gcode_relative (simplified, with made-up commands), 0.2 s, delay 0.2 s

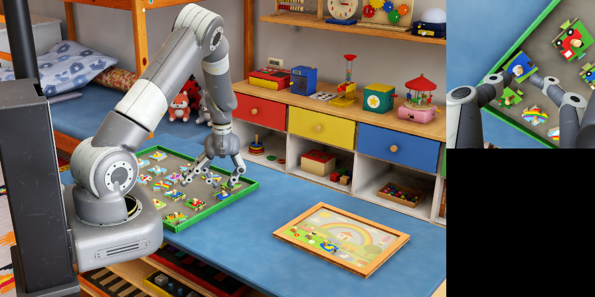R 492 360 63, 0 -1 -100, -90 43 0, 28, tips 0 -26 175, 30 123 159, 0 25 178, -30 124 157. Base. Camera -130 -1078 845, 37 84 -39, 91 -40 -2

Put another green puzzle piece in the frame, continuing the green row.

G91 G1 X0.0 Y0.0 Z0.0 A0.0 B0.0 C0.0 S27.4
